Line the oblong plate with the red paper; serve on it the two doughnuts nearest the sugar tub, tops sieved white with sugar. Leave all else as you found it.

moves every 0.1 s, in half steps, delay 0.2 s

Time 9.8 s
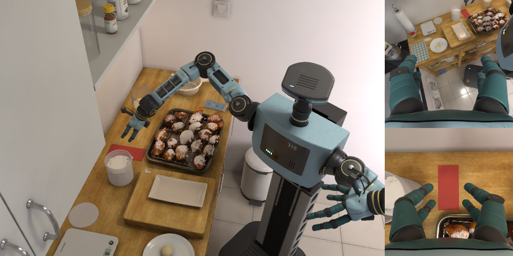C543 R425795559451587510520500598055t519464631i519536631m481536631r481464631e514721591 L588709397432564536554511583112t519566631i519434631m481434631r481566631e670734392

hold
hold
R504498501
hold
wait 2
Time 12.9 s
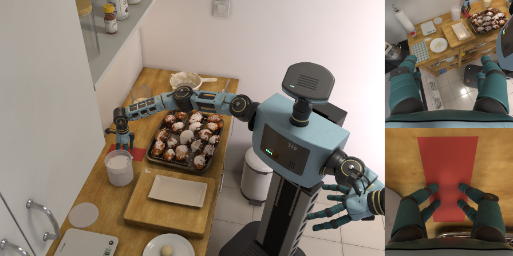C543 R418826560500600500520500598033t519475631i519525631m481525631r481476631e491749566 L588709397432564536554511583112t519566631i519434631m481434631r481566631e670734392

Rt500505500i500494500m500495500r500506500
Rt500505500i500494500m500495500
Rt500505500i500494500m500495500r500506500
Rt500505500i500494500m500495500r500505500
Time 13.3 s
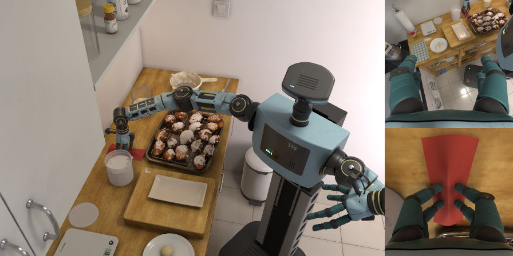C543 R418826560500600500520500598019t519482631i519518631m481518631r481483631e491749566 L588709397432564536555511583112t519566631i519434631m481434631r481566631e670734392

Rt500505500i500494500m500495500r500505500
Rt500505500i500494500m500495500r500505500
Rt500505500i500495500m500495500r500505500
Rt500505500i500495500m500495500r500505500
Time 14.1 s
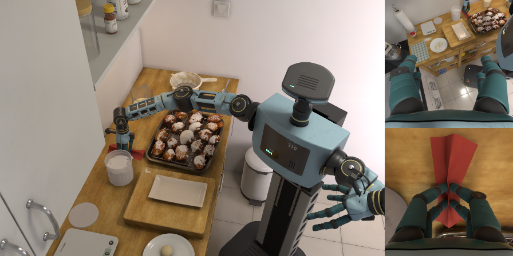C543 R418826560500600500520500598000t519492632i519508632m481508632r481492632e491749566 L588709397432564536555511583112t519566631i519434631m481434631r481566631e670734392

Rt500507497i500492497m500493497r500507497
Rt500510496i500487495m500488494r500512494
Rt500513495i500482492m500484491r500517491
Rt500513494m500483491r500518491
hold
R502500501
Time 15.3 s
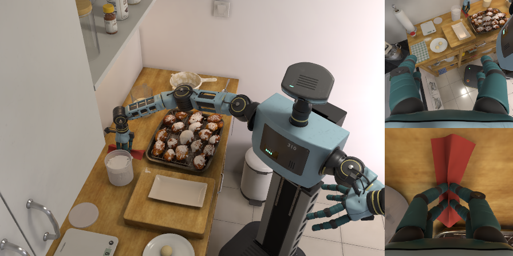C543 R418823560500600500520500598000t519492632i519508633m481508632r481493632e492747568 L588709397432564536555511583112t519566631i519434631m481434631r481566631e670734392

R521420496
R522420497
R521426499
R517442498
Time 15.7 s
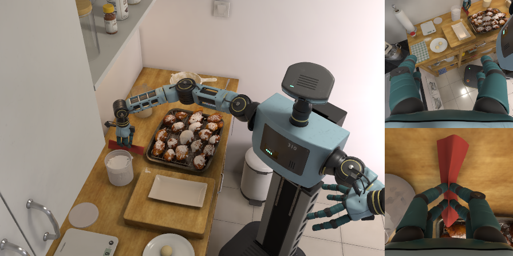C543 R420811559499600500520500598000t519492632i519508633m481508632r481493632e495741574 L588709397432564536555511583112t519566631i519434631m481434631r481566631e670734392

R511460499
R508478499
hold
R503496500
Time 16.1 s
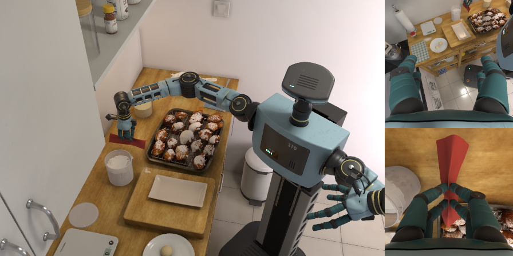C543 R422802559499600500520500598000t519492632i519508633m481508632r481493632e497738577 L588709397432564536555511583112t519566631i519434631m481434631r481566631e670734392

hold
hold
hold
R512494497
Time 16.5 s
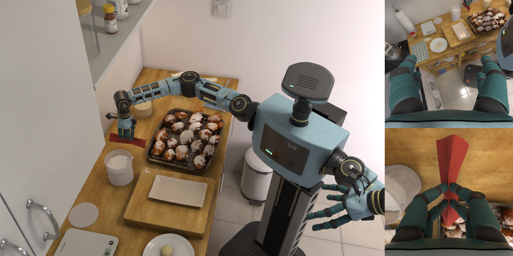C543 R423801559500600500520500598000t519492632i519508633m481508632r481493632e497737577 L588709397432564536555511583112t519566631i519434631m481434631r481566631e670734392

R526488490
R547478478
R569468467
R593460456
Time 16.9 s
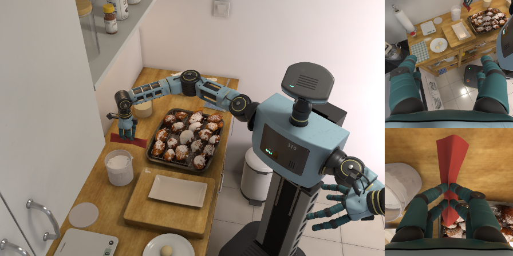C543 R425800558500600500520500598000t519492632i519508633m481508632r481493632e498736578 L588709397432564536555511583112t519566631i519434631m481434631r481566631e670734392

R607454447e551456545
R615454440e549462538
R612454435498500496500e545470530 Le501498498
R603464423
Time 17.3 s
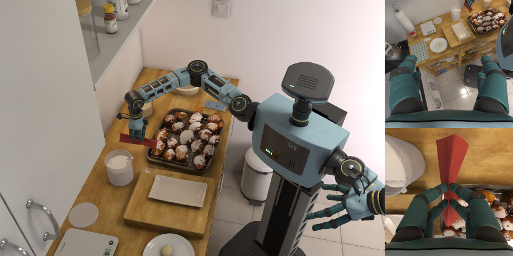C543 R439794550499600501520500598000t519492632i519508633m481508632r481493632e505728586 L588709397432564536555511583112t519566631i519434631m481434631r481566631e670734392

R593472410
R579482392
R569490382500502497500
R564494372
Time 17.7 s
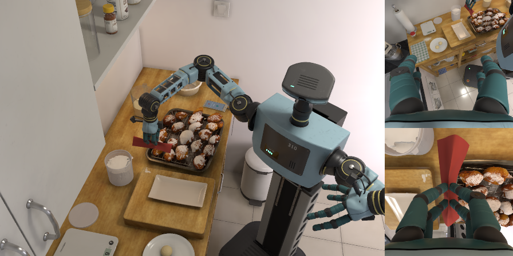C543 R456788537499600500520500598000t519492632i519508633m481508632r481493633e511724590 L588709397432564536555511583112t519566631i519434631m481434631r481566631e670734392

R561498370498502499500
R561498370
R560498372498502499500
R555498381
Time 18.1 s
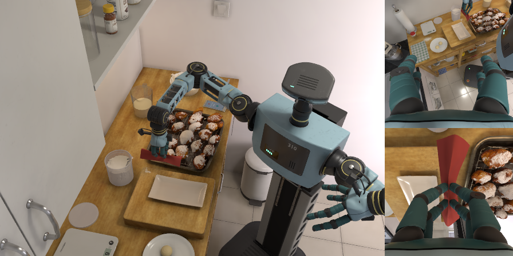C543 R466787516500600501521499598000t519492632i519508633m481508632r481493633e503730584 L588709397432564536554511583112t519566631i519434631m481434631r481566631e670734392

R550498394e446554417
R537500420
R526500447
R515500474
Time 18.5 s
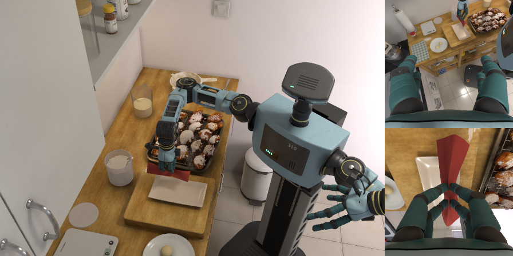C543 R475787496500600501522499598000t519492632i519508633m481508632r481493633e493741571 L588709397432564536554511583112t519566631i519434631m481434631r481566631e670734392

R507498491
hold
hold
hold
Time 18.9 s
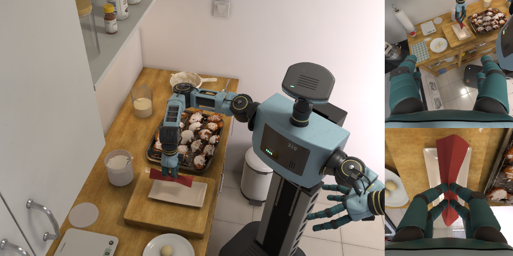C543 R478787490500600500522499598000t519492632i519508633m481508632r481493633e489744565 L588709397432564536554511583112t519566631i519434631m481434631r481566631e671733392

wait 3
R500500503
hold
R500500503
hold
hold
R510504500
R518510499
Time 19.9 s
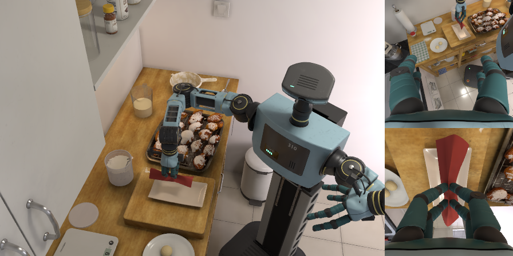C543 R477787491501600500522500598000t519492632i519508633m481508632r481493633e490744565 L588709397432564536555511583112t519566631i519434631m481434631r481566631e671733392

R529522495
R535534494500498500500
R533550493m500483492
R526562495
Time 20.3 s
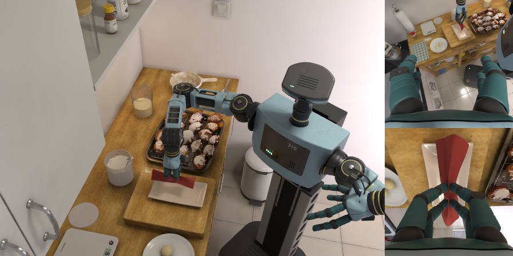C543 R481790490500600500522500598000t519492632i519508633m481508632r481493633e490744565 L588709397432564536555511583112t519566631i519434631m481434631r481566631e671733392

R517570498
R510572500
R504566501
R502558501
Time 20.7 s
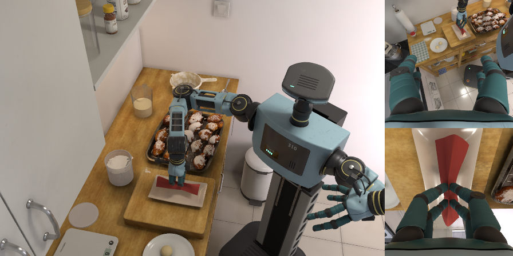C543 R485801489501600501521499598000t519492632i519508633m481508632r481493633e490747565 L588709397432564536555511583112t519566631i519434631m481434631r481566631e671733392

R500546503
R502536504
R500522503
R502514501r500517492
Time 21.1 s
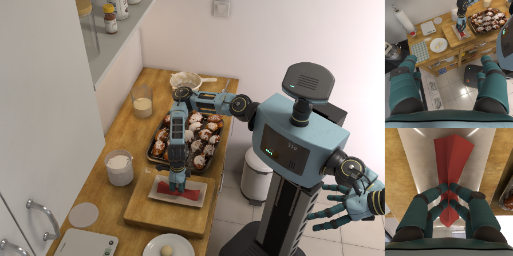C543 R485809489501600501521499598000t518492632i519508633m481508632r481493633e490749565 L588709397432564536555511583112t519566631i519434631m481434631r481566631e671733392

Rt500505497i500491495m500492495r500508495
Rt500490499i500508498m500508498r500491498
Rt500480499i500520499m500519499r500479499
Rt500478499i500523499m500522499r500477499
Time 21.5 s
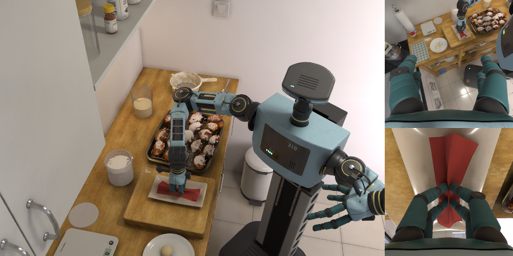C543 R485812489500600500521500598000t518492632i519508632m481508632r481493632e491750565 L588709397432564536555511583112t519566631i519434631m481434631r481566631e671733392

Rt500481499i500518500m500516500r500483500
Rt500489499i500512499r500490499
Rt500498500i500505500m500502500r500497500
Rt500501501i500500499m500499500r500501500
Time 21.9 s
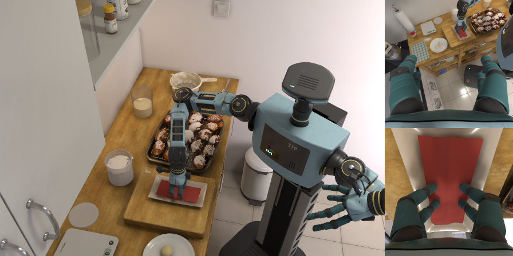C543 R485812489500600500521500598043t519469630i519528631m481528631r481472631e491750565 L588709397432564536555511583112t519566631i519434631m481434631r481566631e671733392

R500494503t500505500i500491499m500493499r500508499
R500488503t500508499i500486498m500488498r500513498
R500474503t500509498i500485497m500486497r500514497
R502460501t500507499i500489498
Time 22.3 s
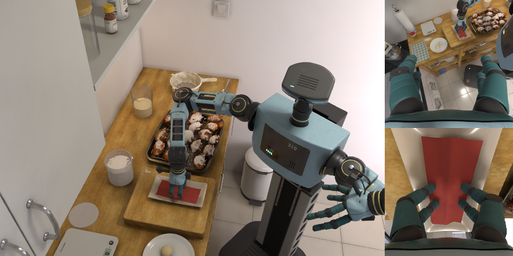C543 R485812489500600500521500598041t519470631i519527630m481526630r481474630e491750565 L588709397432564536555511583112t519566631i519434631m481434631r481566631e671733392

R502442501t500498500i500501500m500501500r500499500
R502426501t500487502i500517503m500518503r500483503
R502418501t500480502i500527503m500528503r500473503
R502418501t500483501i500524502m500524502r500476502
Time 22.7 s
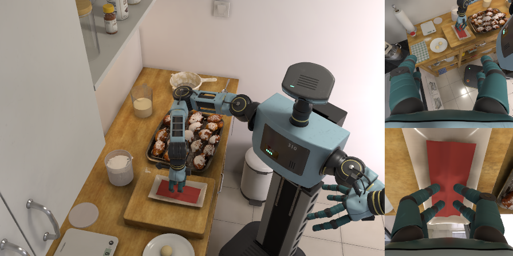C543 R485805489500600500521500598026t519475630i519517629m481517629r481483629e490748565 L588709397432564536555511583112t519566631i519434631m481434631r481566631e671733392

R502432501m500515500
R502452501500500500500
R500472503
hold
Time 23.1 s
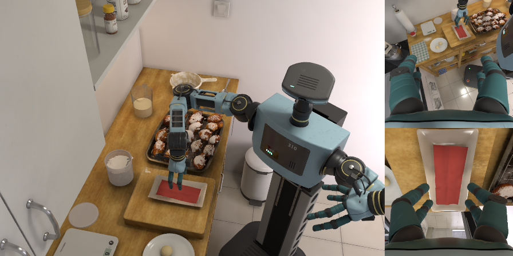C543 R485792489500600500521500598070t518456631i519542631m481542631r481458631e490746565 L588709397432564536554511583112t519566631i519434631m481434631r481566631e671733392

R500496503
hold
hold
B499500496
B498500485
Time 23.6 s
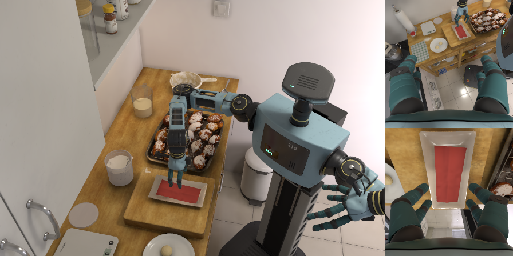C543 R485789489500600500521500598072t518456631i519544631m481544631r481456631e490745565 L588709397432564536555511583112t519566631i519434631m481434631r481566631e671733392

B495499469
B493498452
B491498439
B490498431
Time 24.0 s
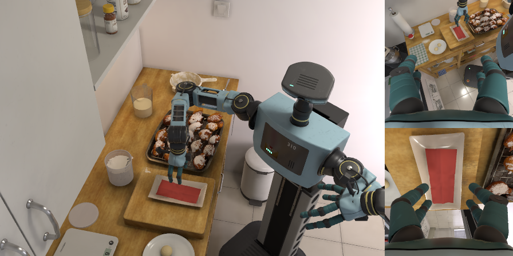C543 R485790496500600500527500596072t518456631i519544631m481544631r481456631e493745570 L583709398434564540559511580112t519566631i519434631m481434631r481566631e667733390

B489498427
B489498427
B490499432
B491499442
